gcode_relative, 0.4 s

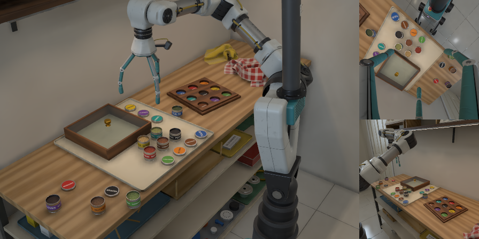R 518 38 306, 0 0 -100, 2 100 0, 157, tips 0 -85 200, 74 42 200, -74 42 200. Base. Camera -213 1184 1047, 39 -75 -54, -89 -46 0

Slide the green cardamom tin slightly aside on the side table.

G91 G1 X-21.4 Y63.4 Z-60.4 A-0.2 B-0.3 C-4.1 S126.2
M100 (thumb) 0.0 15.6 0.1
M100 (index) -12.6 -6.7 0.1
M100 (middle) 12.6 -6.8 0.1
